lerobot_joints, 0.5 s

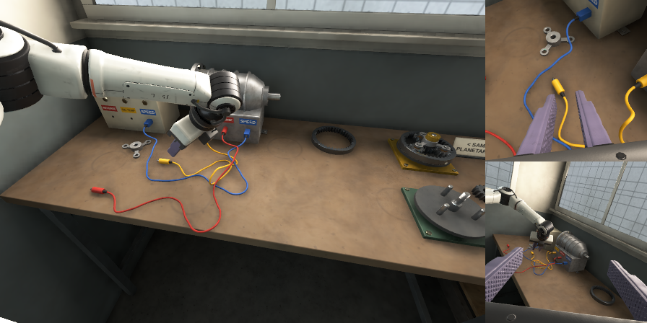R joints 0 50 62 117 -46 90 -34, 316 -335 1205, 50 86 -7, 86 -49 14, 128. L joints 105 33 -115 91 -108 99 131, 545 335 923, 17 63 -76, 97 -26 0, 30. Torso joints 320. Base. Head 18 42. Camera 150 25 1296, 71 23 -67, 30 -95 0
{"right_j1.pos": 0.1, "right_j2.pos": 50.1, "right_j3.pos": 62.5, "right_j4.pos": 116.8, "right_j5.pos": -46.3, "right_j6.pos": 89.8, "right_j7.pos": -33.8, "right_grip.pos": 100, "left_j1.pos": 104.6, "left_j2.pos": 32.5, "left_j3.pos": -115.4, "left_j4.pos": 90.7, "left_j5.pos": -108.3, "left_j6.pos": 99.4, "left_j7.pos": 130.7, "left_grip.pos": 23, "t1.pos": 320.3, "forward.pos": 0.0, "left.pos": 0.0, "turn_left.pos": 0.0, "pan.pos": 17.6, "tilt.pos": 42.0}

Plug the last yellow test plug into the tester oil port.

{"right_j1.pos": 0.1, "right_j2.pos": 50.1, "right_j3.pos": 62.5, "right_j4.pos": 116.8, "right_j5.pos": -46.3, "right_j6.pos": 89.8, "right_j7.pos": -33.9, "right_grip.pos": 100, "left_j1.pos": 103.1, "left_j2.pos": 31.6, "left_j3.pos": -115.5, "left_j4.pos": 88.4, "left_j5.pos": -107.9, "left_j6.pos": 99.6, "left_j7.pos": 132.4, "left_grip.pos": 23, "t1.pos": 320.3, "forward.pos": 0.1, "left.pos": 0.0, "turn_left.pos": 0.0, "pan.pos": 17.5, "tilt.pos": 42.0}
